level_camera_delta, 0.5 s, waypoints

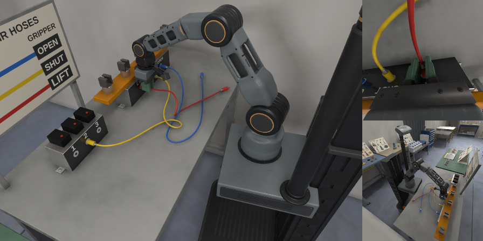R -168 645 919, -7 100 3, -42 0 -91, 14. Base. Camera 1551, -3 68 74, 100 4 0

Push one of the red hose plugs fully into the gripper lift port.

R501500500500500500513 B500500500
